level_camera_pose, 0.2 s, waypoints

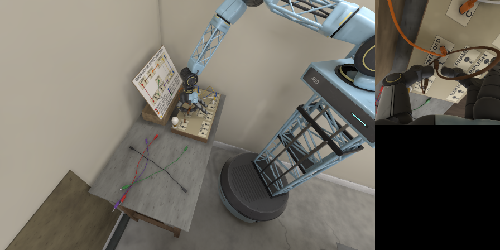R 59 849 779, 6 100 0, 99 -6 8, 13, tips 0 -19 157, 30 122 160, 0 17 160, -30 118 163. Base. Camera 1732, 5 79 61, 100 -6 0
R515712445506600500599494508013t500500500i500500500m500500500r500500500 B500500500

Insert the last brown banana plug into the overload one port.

R515712445507600500599493508015t500499500i500502497m500501500r500504497
